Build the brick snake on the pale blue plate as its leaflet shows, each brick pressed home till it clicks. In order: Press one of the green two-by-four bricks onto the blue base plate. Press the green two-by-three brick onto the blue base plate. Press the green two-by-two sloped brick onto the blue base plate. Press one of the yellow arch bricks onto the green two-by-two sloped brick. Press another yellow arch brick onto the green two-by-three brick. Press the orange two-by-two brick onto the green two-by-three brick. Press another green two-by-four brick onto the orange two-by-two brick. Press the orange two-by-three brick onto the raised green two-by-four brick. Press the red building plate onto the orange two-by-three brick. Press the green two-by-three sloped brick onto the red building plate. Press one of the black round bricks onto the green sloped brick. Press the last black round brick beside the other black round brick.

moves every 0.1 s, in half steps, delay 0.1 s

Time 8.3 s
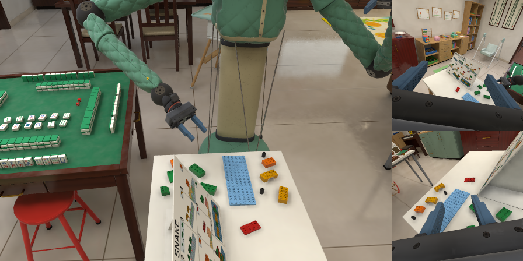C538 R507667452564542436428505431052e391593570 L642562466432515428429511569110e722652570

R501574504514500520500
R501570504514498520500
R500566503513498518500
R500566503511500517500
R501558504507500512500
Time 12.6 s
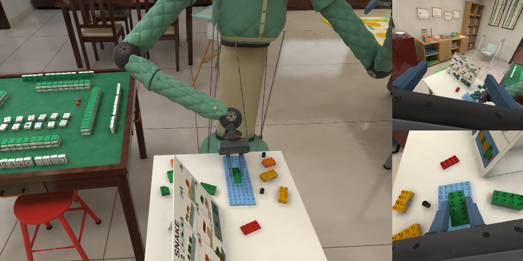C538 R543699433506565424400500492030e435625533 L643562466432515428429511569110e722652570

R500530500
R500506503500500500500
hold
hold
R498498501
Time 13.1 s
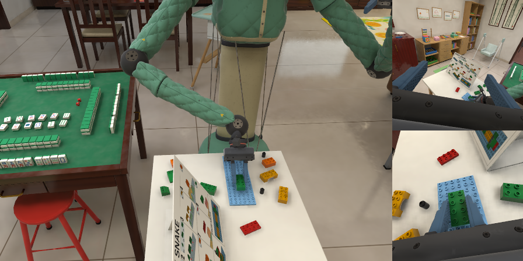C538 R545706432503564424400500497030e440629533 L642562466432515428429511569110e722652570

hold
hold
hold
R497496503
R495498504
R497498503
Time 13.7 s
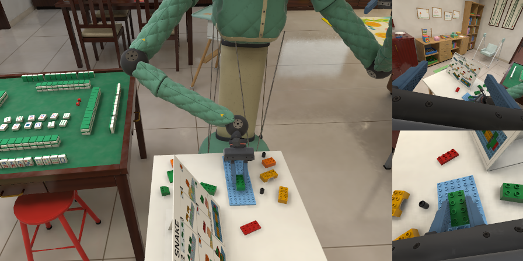C538 R545706432503564424400500497030e439629533 L643562466432515428429511569110e722652570

hold
hold
hold
R499476508499500498500
R499464514
R499490514
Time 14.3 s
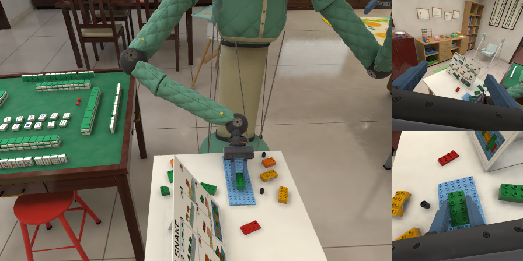C538 R545703433503564423400500497030e439629533 L643562465432515428429511569110e722652570

R502522512
R501522507
R500506503
hold
hold
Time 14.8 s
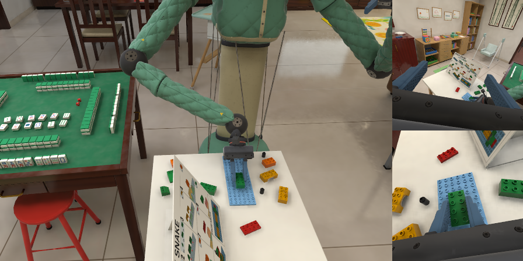C538 R545706434503564423400500497030e438630534 L643562465432515428429511569110e722652570

hold
R498502504
R500506503
R498506501
R498502501
R498502501
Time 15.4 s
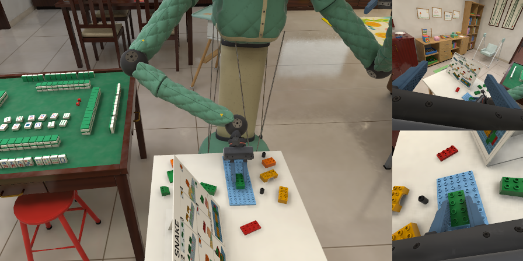C538 R545707434503564423400500496030e439631534 L643562466432515428429511569110e722652570

R498504501
R497510503
R495518504
R495526504503500500500
R495532504506500501500
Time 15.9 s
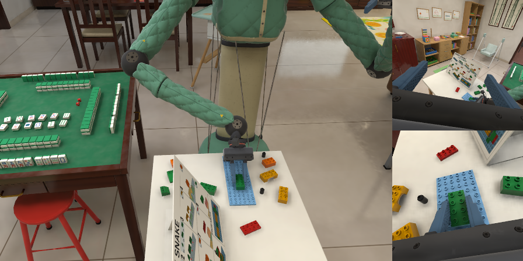C538 R545709434503563422400501496030e439632535 L643561466432515428429511569110e722652570

R495528507
hold
hold
hold
R495512504503500500500
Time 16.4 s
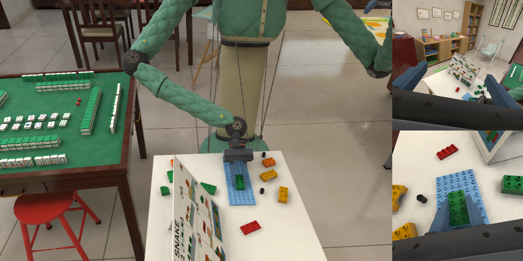C538 R545709434503563422400501496031e440632535 L643562466432515428429511569110e722652570

R497500503500500500511
R497496503
R497496503500500500500
hold
R498490504
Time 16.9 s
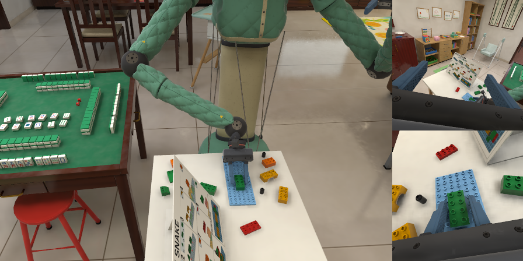C538 R545709434503563422400501496042e439632535 L643562465432515428429511569110e722652570

R497472503
R490452501
R464444494500506500500
R434454487500510500503
R412470482500512500500
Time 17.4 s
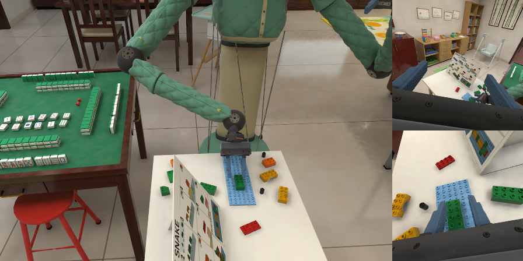C538 R540700433501563422400500499042e435628535 L643562466432515428429511569110e722652570

R402482480500514500506
R400488480500516500500e466476515
R400492480500516500500
R400492480503514500500
R402496483503514500504
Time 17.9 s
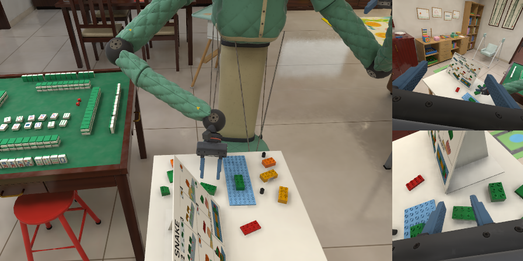C538 R514696427491563423401500513048e424621541 L643562466432515428429511569110e722652570

R405496483500514500500
R411504483500514500500
R434516487500510500500
R461528494500506500500
R482520500
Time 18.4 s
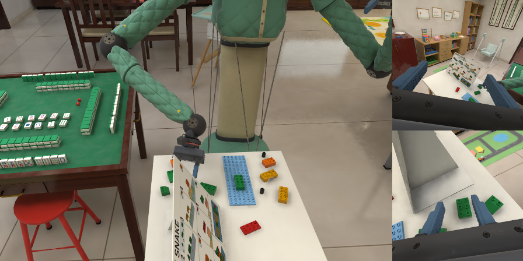C538 R492699423482564425403500523052e417618546 L643562466432515428429511569110e722652570

hold
hold
hold
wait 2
R501498502
hold
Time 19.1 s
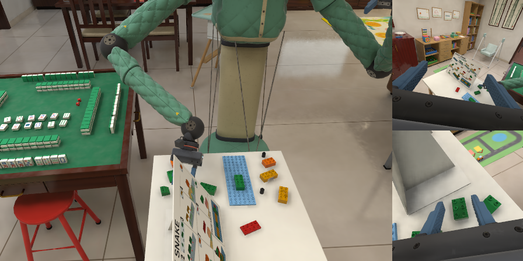C538 R491701423482564425403500524052e417619547 L643562466432515428429511569110e722652570

R501498502
hold
hold
hold
R496518493500500500497
R496536485
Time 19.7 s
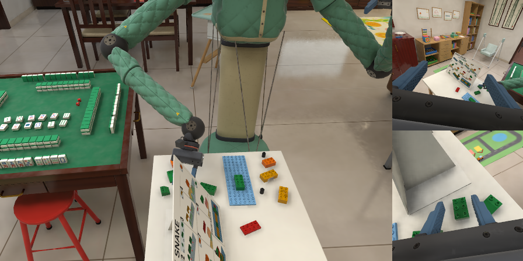C538 R491701422482564425403500524052e417619547 L643562466432515428429511569110e722652570

R497544490
R497540497500500500495
R498524501
hold
hold
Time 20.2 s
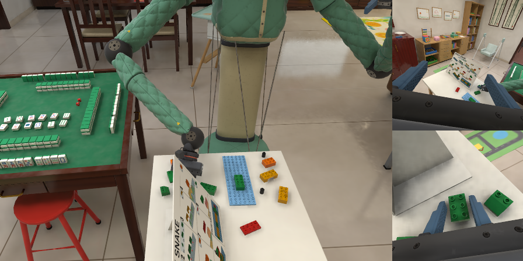C538 R491711420482564426403500524044e421624546 L643562465432515428429511569110e722652570

R498498501500500500460
R498498501500500500460
R498498501500500500490
R498498501500500500490
R498494501500500500490
R504470505
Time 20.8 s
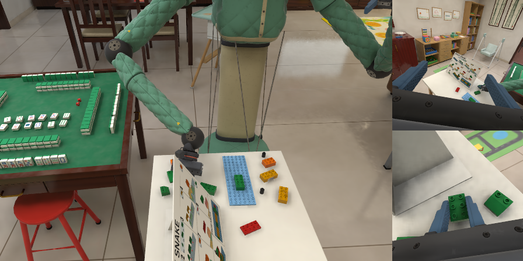C538 R491711420482564426403500524030e421624546 L643562466432515428429511569110e722652570

R511446509500498500500
R535442526500494500500e491476492
R557450544500490500500
R575464552500488500500
R584476557500488500500
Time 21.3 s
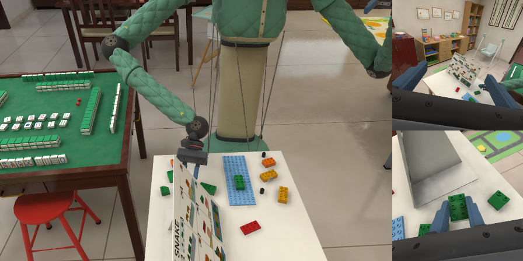C538 R498700425485564425402500520030e418619546 L643562466432515428429511569110e722652570

R588488562500488500500
R588492562500486500500
R587494560499486498500
R588496562499486498500
R584498560500488500500
